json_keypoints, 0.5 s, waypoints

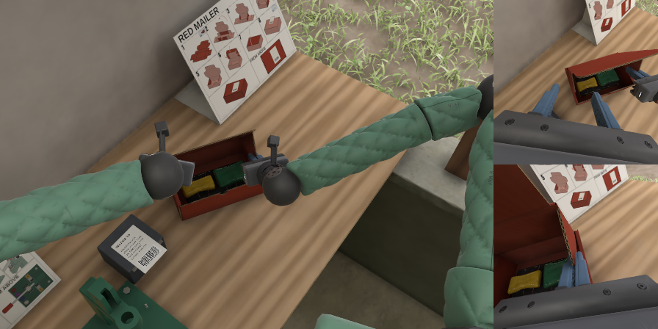R 746 -147 108, 84 -5 -53, -8 -100 -3, 2. L 699 79 258, 62 -20 -76, -49 -86 -17, 58. Base. Camera 41 175 1149, 54 -23 -81, -40 -92 0
{"right": {"points": [645.1, -141.5, 172.5, 747.2, -136.1, 108.8, 745.5, -158.1, 108.0]}, "left": {"points": [624.7, 103.3, 348.4, 680.3, 45.8, 250.9, 718.4, 112.6, 264.3]}, "base": [0.0, 0.0, 0.000]}

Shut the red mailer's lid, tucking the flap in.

{"right": {"points": [645.5, -141.1, 171.8, 747.8, -136.7, 108.4, 746.3, -156.6, 107.7]}, "left": {"points": [706.7, 63.8, 425.6, 703.7, 24.6, 305.7, 773.4, 57.5, 318.7]}, "base": [-0.1, 0.0, 0.000]}
